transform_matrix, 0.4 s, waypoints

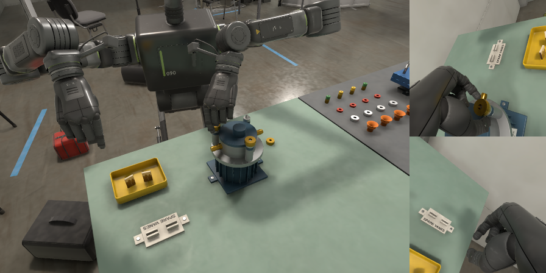R 565 -220 1049, 0 1 -100, 97 26 0, 7, tips 15 31 124, 15 63 125, 6 44 74, -10 40 66, -22 39 60. L 480 54 978, 0 0 -100, -86 50 0, 20, tips 15 -23 124, 15 -71 125, 6 -44 71, -10 -41 61, -22 -40 55. Base. Camera 1037 -51 1417, -76 10 -65, 17 98 -5
right matrix: -0.260 0.966 -0.002 0.565 0.966 0.260 0.006 -0.220 0.006 0.000 -1.000 1.049; gripper: 0.007; thumb: 0.015 0.031 0.124; index: 0.015 0.063 0.125; middle: 0.006 0.044 0.074; ring: -0.010 0.040 0.066; little: -0.022 0.039 0.060
left matrix: -0.505 -0.863 -0.003 0.480 -0.863 0.505 0.001 0.054 0.000 0.004 -1.000 0.978; gripper: 0.020; thumb: 0.015 -0.023 0.124; index: 0.015 -0.071 0.125; middle: 0.006 -0.044 0.071; ring: -0.010 -0.041 0.061; little: -0.022 -0.040 0.055
base: 0.000 0.000 0.000

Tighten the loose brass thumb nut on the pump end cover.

right matrix: -0.260 0.966 -0.001 0.565 0.966 0.260 0.005 -0.220 0.005 0.000 -1.000 1.049; thumb: 0.014 0.031 0.125; middle: 0.006 0.043 0.073; ring: -0.010 0.040 0.065; little: -0.021 0.039 0.060
left matrix: 0.362 -0.932 -0.003 0.480 -0.932 -0.362 0.002 0.053 -0.003 0.002 -1.000 0.979; index: 0.015 -0.070 0.125; middle: 0.006 -0.044 0.073; ring: -0.010 -0.041 0.064; little: -0.021 -0.039 0.059
